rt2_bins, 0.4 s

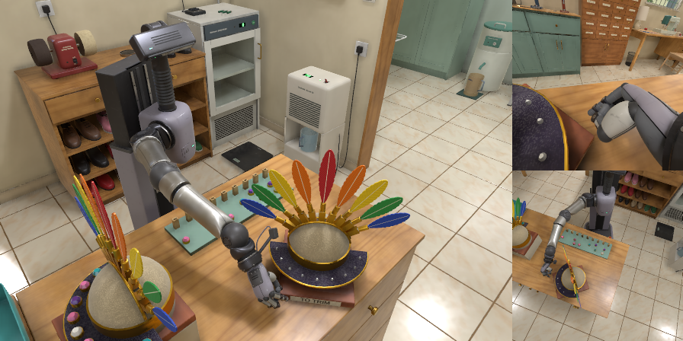R 712 -454 38, 55 31 -77, 45 -89 -4, 0, tips 17 37 68, 15 40 105, 5 37 63, -9 34 56. Base. Camera 892 -985 839, -35 73 -58, 90 43 -1

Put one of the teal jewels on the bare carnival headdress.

0 122 144 118 128 128 128 255 128 128 128 128 128 128 128 128 128 128 128 128 128 128 128
